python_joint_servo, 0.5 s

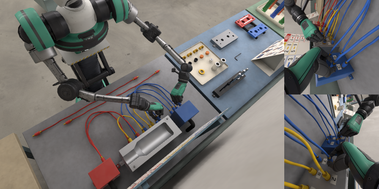R joints 50 2 -55 65 42 -44 -58, 594 125 113, 62 0 -78, 0 100 -1, 4, tips 15 33 124, 16 59 125, 6 45 63, -10 43 56, -22 41 51. L joints 30 40 -18 75 84 -61 -108, 595 295 114, 63 0 -78, -1 100 0, 4, tips 16 -33 124, 16 -59 125, 7 -45 63, -10 -43 57, -22 -42 51. Torso joints 335. Base. Camera 752 -238 1068, -31 35 -89, 60 79 10
right.servo_j([0.872, 0.036, -0.967, 1.141, 0.734, -0.766, -1.005])
right.gripper.move(0.004)
right.move_thumb(0.015, 0.033, 0.124)
right.move_index(0.016, 0.059, 0.125)
right.move_middle(0.006, 0.045, 0.063)
right.move_ring(-0.010, 0.043, 0.056)
right.move_little(-0.022, 0.041, 0.051)
left.servo_j([0.529, 0.698, -0.317, 1.317, 1.460, -1.057, -1.890])
left.gripper.move(0.004)
left.move_thumb(0.016, -0.033, 0.124)
left.move_index(0.016, -0.059, 0.125)
left.move_middle(0.007, -0.045, 0.063)
left.move_ring(-0.010, -0.043, 0.057)
left.move_little(-0.022, -0.042, 0.051)
torso.move(0.335)
base.move(0.000, 0.000, 0.000)

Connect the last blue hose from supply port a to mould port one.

right.servo_j([0.921, 0.012, -0.947, 1.020, 0.827, -0.735, -1.112])
right.gripper.move(0.000)
right.move_thumb(0.018, 0.066, 0.108)
right.move_index(0.023, 0.026, 0.107)
right.move_little(-0.021, 0.041, 0.052)
left.servo_j([0.628, 0.646, -0.345, 1.185, 1.449, -1.076, -1.938])
left.gripper.move(0.000)
left.move_thumb(0.019, -0.067, 0.108)
left.move_index(0.023, -0.025, 0.106)
left.move_ring(-0.010, -0.043, 0.055)
left.move_little(-0.021, -0.042, 0.051)
base.move(-0.001, 0.000, 0.001)
